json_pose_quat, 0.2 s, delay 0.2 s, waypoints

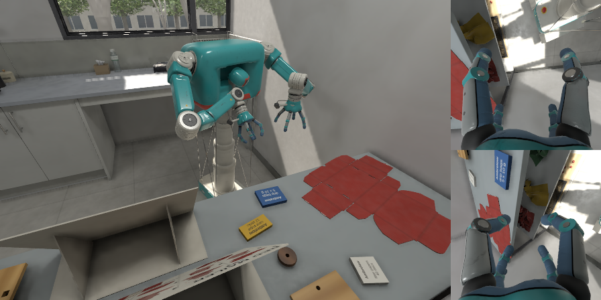R 369 -106 132, 68 0 -74, -52 71 -48, 67, tips 0 -41 123, 40 0 123, 0 40 123, -40 0 123. L 408 110 155, 0 1 -100, -93 -38 -1, 126, tips 0 73 123, 73 0 123, 0 -73 123, -73 0 123. Base. Camera 946 -715 630, -65 50 -57, 61 79 0
{"right": {"position": [0.369, -0.106, 0.132], "rotation": [0.336, -0.357, 0.861, -0.138], "gripper": 0.067, "thumb": [0.000, -0.041, 0.123], "index": [0.040, 0.000, 0.123], "middle": [0.000, 0.040, 0.123], "ring": [-0.040, 0.000, 0.123]}, "left": {"position": [0.408, 0.110, 0.155], "rotation": [0.007, -0.830, 0.558, 0.002], "gripper": 0.126, "thumb": [0.000, 0.073, 0.123], "index": [0.073, 0.000, 0.123], "middle": [0.000, -0.073, 0.123], "ring": [-0.073, 0.000, 0.123]}, "base": [0.000, 0.000, 0.000]}

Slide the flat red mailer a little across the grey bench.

{"right": {"position": [0.373, -0.105, 0.131], "rotation": [0.336, -0.359, 0.860, -0.137], "gripper": 0.068, "index": [0.041, 0.000, 0.123], "middle": [0.000, 0.041, 0.123], "ring": [-0.041, 0.000, 0.123]}, "left": {"position": [0.412, 0.111, 0.153], "rotation": [0.008, -0.829, 0.559, 0.000]}, "base": [0.077, 0.002, 0.036]}
